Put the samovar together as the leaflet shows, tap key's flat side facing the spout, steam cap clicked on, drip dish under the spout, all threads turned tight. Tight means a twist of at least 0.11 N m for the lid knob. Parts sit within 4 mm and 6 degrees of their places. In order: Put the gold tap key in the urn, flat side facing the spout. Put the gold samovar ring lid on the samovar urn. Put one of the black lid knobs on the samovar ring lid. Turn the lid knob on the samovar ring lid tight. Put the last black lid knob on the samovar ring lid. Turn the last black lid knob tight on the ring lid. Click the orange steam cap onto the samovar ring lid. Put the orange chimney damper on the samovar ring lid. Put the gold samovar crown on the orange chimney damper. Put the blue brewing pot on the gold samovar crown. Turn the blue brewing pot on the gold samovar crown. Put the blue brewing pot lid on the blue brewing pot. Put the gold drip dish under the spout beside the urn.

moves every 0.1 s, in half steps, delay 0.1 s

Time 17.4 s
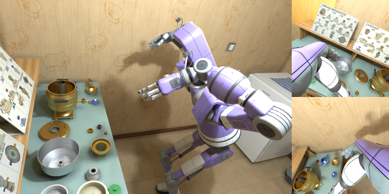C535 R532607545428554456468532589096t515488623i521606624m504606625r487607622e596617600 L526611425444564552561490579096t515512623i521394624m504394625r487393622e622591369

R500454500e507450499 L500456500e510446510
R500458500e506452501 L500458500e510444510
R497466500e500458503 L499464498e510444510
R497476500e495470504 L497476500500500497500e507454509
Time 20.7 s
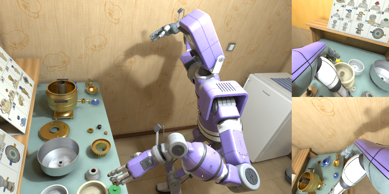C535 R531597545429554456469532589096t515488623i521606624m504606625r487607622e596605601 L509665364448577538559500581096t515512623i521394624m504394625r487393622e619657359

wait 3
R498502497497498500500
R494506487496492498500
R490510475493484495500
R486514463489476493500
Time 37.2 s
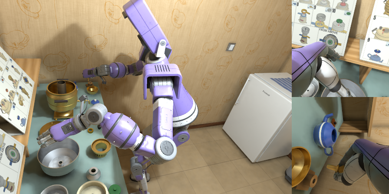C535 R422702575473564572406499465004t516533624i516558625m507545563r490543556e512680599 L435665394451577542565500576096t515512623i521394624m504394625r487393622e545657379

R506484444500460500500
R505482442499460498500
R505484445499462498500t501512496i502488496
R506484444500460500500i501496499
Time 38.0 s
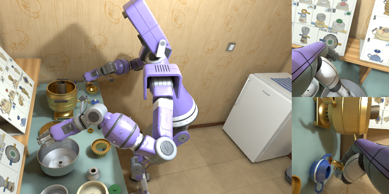C535 R424695549438564546440500420000t517539622i517551623m507545563r490543556e512673606 L435665394451577542565500576096t515512623i521394624m504394625r487393622e545656379

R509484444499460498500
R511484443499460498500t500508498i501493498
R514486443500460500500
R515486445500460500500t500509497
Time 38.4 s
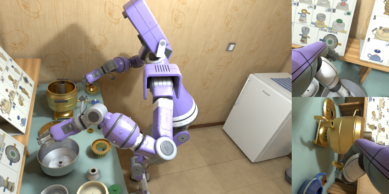C535 R426692537428564527465501406000t516539623i517551624m507545563r490543556e509669608 L435665394451577542565500576096t515512623i521394624m504394625r487393622e545656379

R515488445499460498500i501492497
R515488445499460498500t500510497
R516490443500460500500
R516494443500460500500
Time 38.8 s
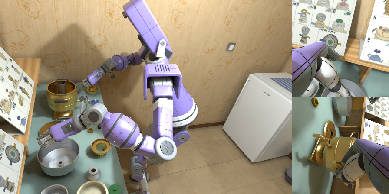C535 R429690525423564506493501400000t516540623i517550624m507545563r490543556e504665608 L435665394451577542565500576096t515512623i521394624m504394625r487393622e545656379

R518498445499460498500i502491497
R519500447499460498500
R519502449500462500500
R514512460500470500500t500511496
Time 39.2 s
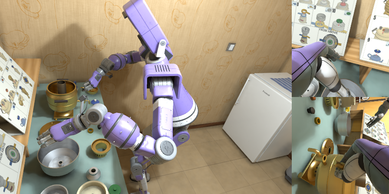C535 R432690514424564487518501402000t516539623i518550624m507545563r490543556e500662608 L435665394451577542565500576096t515512623i521394624m504394625r487393622e545656379

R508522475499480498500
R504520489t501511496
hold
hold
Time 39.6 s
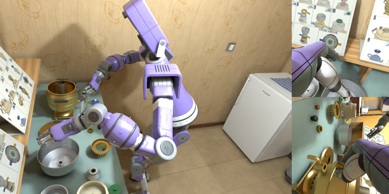C535 R434693509427564477530500405000t517539623i518550625m507545563r490543556e497662606 L435665394451577542565500576096t515512623i521394624m504394625r487393622e545656379

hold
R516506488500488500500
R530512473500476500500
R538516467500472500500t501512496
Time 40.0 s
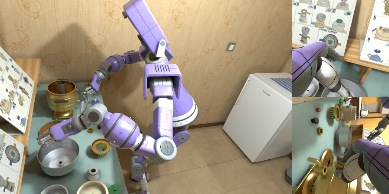C535 R437694506429564471537500407000t517539623i518550625m507545563r490543556e496662606 L435665394451577542565500576096t515512623i521394624m504394625r487393622e545656379

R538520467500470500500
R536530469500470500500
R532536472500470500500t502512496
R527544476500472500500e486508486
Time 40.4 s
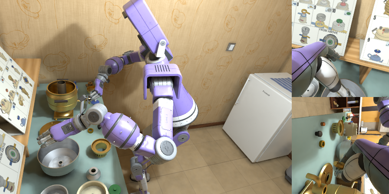C535 R445700499436564457556500417000t517540623i518550625m507545563r490543556e494663604 L435665394451577542565500576096t515512623i521394624m504394625r487393622e545656379

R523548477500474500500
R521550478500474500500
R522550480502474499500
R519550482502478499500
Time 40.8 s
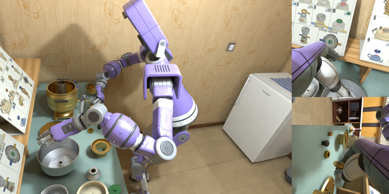C535 R450710494445564446570500429000t518540623i518551625m507545563r490543556e492667599 L435665394451577542565500576096t515512623i521394624m504394625r487393622e545657379

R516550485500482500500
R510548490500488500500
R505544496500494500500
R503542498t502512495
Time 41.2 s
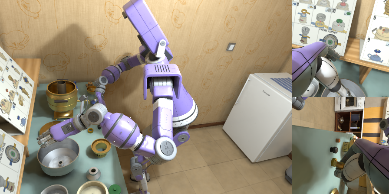C535 R452720492451564441577500436000t518540623i518551625m507545563r490543556e493672595 L435665394451577542565500576096t515512623i521394624m504394625r487393622e545657379

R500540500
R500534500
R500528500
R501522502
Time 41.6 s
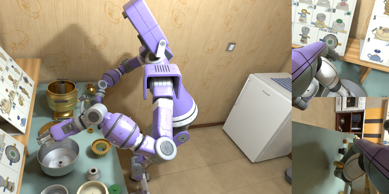C535 R452727491451564441577500436000t518540623i518551625m507545563r490543556e494675593 L435665394451577542565500576096t515512623i521394624m504394625r487393622e545657379

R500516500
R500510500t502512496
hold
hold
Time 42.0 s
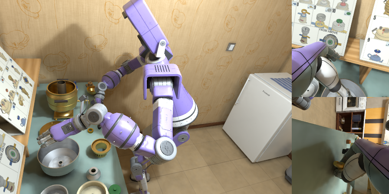C535 R452730491451564441577500436000t518540623i518551625m507545563r490543556e495676592 L435665394451577542565500576096t515512623i521394624m504394625r487393622e545657379

Rt502510497i500493498
Rt501503499i500498499
Rt500499500i501500500
Rt501498500i501501500
Rt500498500i500502500
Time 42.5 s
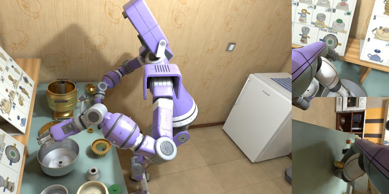C535 R452730491450564441577500436000t518539624i518552625m507545563r490543556e495676592 L435665394451577542565500576096t515512623i521394624m504394625r487393622e545657379

Rt500498500i500502500
Rt500494500i499508500m500500502r500499502
Rt499485500i498517500m500499505r500499505
Rt498477500i497526499m500500506r500499505
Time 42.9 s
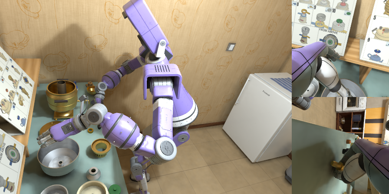C535 R452730491451564441577500436001t517534623i518556625m507545564r490542557e495676592 L435665394451577542565500576096t515512623i521394624m504394625r487393622e545657379

R500500500500498500500t498476499i497525498r500499506
Rt498485500i498511500m500500506r500499505
Rt499499500i500499501r500499504
Rt500507501
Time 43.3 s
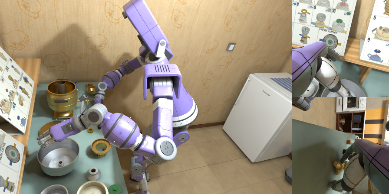C535 R453730492451564441577500437037t515510623i514581624m507544572r490541564e495676592 L435665394451577542565500576096t515512623i521394624m504394625r487393622e545657379

Ri501495501
Rm500500501r500500501
hold
hold
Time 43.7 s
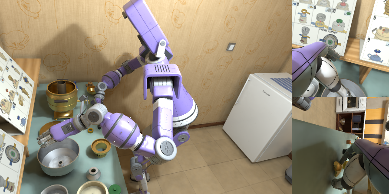C535 R452730491451564441577500436027t515518624i515576625m507544574r490540566e495676592 L435665394451577542565500576096t515512623i521394624m504394625r487393622e545657379

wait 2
Li499500500m500507500r500502500
Li497500500m500533494r500520501
Li495500500m501556473r501552487
Li495500500m502551457r502562457
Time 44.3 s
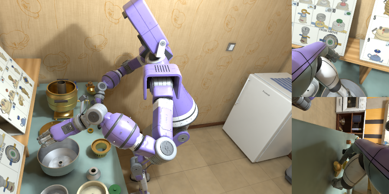C535 R452730491451564441577500436027t515518624i515575626m507544574r490540566e495676592 L435665394451577542565500576096t515512623i520394624m504405625r487399622e545657379

Lm501528460r502542447
Lr502515460
Lm501503492r501502486
Lm501501495r500500495
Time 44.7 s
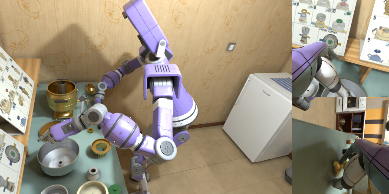C535 R452730491451564441577500436027t515518624i515575626m507544574r490540566e495676592 L435665394451577542565500576072t515512623i515395624m506456579r490460569e545657379

hold
hold
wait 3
L500502503500502500500i500502501
R505496496 L502512522501508502500t500494502i500512502
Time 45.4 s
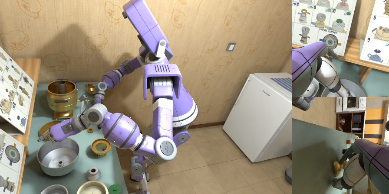C535 R452730491451564441577500436027t515518624i515575626m507544574r490540566e495676592 L435665394451577542565500576072t515512623i515395624m507457575r490460567e545657379

R509488493e492490503 L502526544501516502500t500489502i500517502
R508470494 L504540569502526503500t500489501
R502448499500502500500 L505550583504534502500t500489500i500510500
R497428505502506499500 L507554592505536503500t500491499i500510499
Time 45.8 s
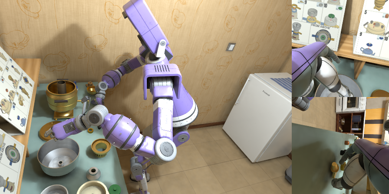C535 R454725490451564441577500436027t515518624i515575626m507544574r490540566e493673594 L436671405457575549575500566052t515501625i515411626m507457575r490460567e546661381

R491416515502510499500 L507552592505536503500t500490500i500510500
R484408525502518499500 L508554593505536503500t500489500i500511500
R479404537502524496500 L509556595505536503500t500488500i500505500
R473416552503528495500 L510554592505536503500t500490500i500505500
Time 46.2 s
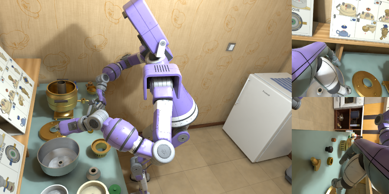C535 R452710494447565446572501430027t515518624i515575626m507544574r490540566e492667599 L438681422468573560588500547036t515491625i515422626m507457575r490460567e546664383

R465428569503532495500e519440549 L512554592506536501500t500502500
R461444582503534495500e528438552 L512556592506538501500t500494499i501512498m500500498r500500498
R457456591502534496500 L514556594506538501500t500499500i500501500m500499500r500500499
R458466592502534496500 L515556593506536501500t500495500
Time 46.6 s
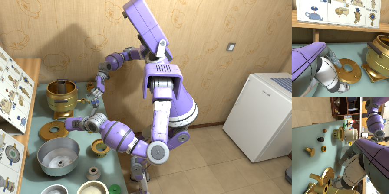C535 R444694510438569462552500415027t515518624i515575626m507544574r490540566e498652612 L441694444486570570598500519023t515482624i516432625m507457574r490460566e541671388

R458470595503536495500 L516556594506536501500t500494499i500502499m499500500
R462470594503538495500 L515556593507538499500t500498500i500499500m499500500r500500501
R464472590502536493500 L515554590507538499500
R466472589501538494500 L518556590507538499500i499496501
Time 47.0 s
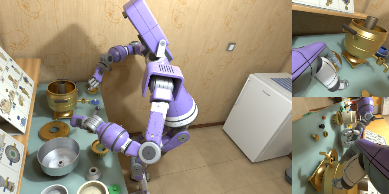C535 R435687530433572481528501404027t515518624i515575626m507544574r490540566e506642619 L445705464506567574600500493019t515478624i516431625m506456574r490460566e533679395

R467474587501538494500 L519554587504536499500
R465480591501538494500 L519552585504534499500
R462484597501536494500 L517548579504532499500
R464494593499532496500 L513536558504524499500
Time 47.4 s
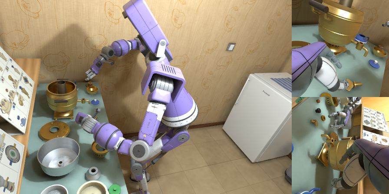C535 R428683550434575499502500400027t515518624i515575626m507544574r490540566e513635622 L450717482525564573594500467022t515479624i515428626m506456574r490460566e525687405

R466500586500528497500 L510524538502516499500
R473504565500522497500 L505514519500508500500
R481504546502516499500
R490504523
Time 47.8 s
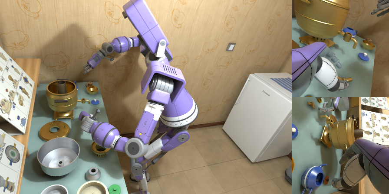C535 R422683566437577510484500401027t515518624i515575626m507544574r490540566e516632623 L452721489533563571591500458022t515479624i515428626m506456574r490460566e523689409

R498502507500502500500
hold
hold
L502516503500502500500
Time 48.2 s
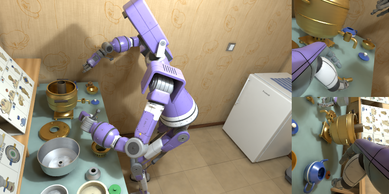C535 R421683568437577512482500402027t515518624i515575626m507544574r490540566e516632623 L452721489533563571591500458022t515479624i515428626m506456574r490460566e523689409

L506530508499504498500
L506536511499504498500
L503532508500504500500
L504526505
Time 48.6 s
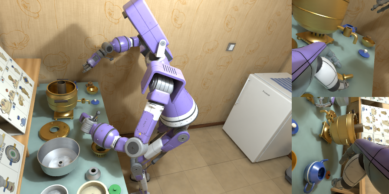C535 R421683568437577512482500402027t515518624i515575626m507544574r490540566e516632623 L453727491535563570590500456022t515479624i515428626m506456574r490460566e523690412

L504522505
hold
hold
hold
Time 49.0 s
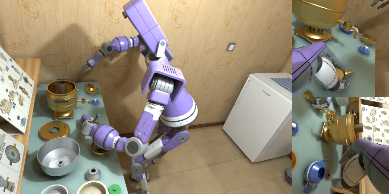C535 R421683568437577512482500402027t515518624i515575626m507544574r490540566e516632623 L453730491535563570589500455022t516479624i515428625m506456574r490460566e523691413

Lt499494500i500505500
hold
Li500505500
Lt499495500i500506500
Lt499496500i500506500
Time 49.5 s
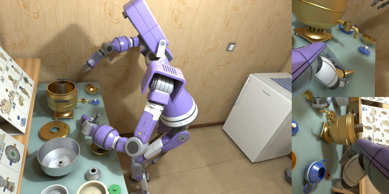C535 R421683568437577512482500402027t515518624i515575626m507544574r490540566e516632623 L453730491535563570589500455014t516474625i516432626m506456574r490460566e523691413

Lt499495500i500506500
Lt499495500i500507500
Lt499495500i500507500
Lt499499499i500504499
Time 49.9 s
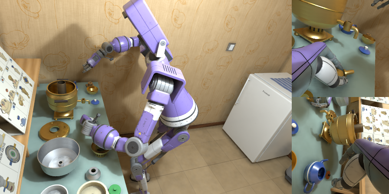C535 R421683568437577512482500402027t515518624i515575626m507544574r490540566e516632623 L453730491535563570589500455008t516470625i516437627m506456574r490460566e523691413

Lt499491497i501511496m501500499r500500499
Lt501482493i503518492m501500497r500500497
L502504499t501476491i503522490
Li503521491m500500497r500500497
